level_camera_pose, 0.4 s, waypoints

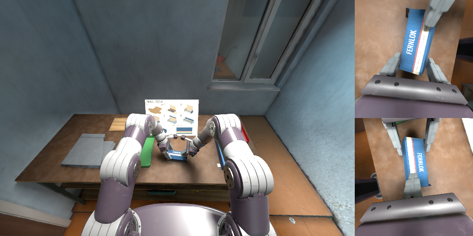R 41 761 451, -50 87 6, 11 -1 99, 0. L -51 788 473, 33 94 -13, -12 -9 -99, 69. Base. Camera 850, 0 69 72, 100 0 0
R510690363450587506511499599000 L487697368533594487488491401069 B500500500

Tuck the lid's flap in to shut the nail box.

R510690363451587506511500599000 L487697369533594487488490401065
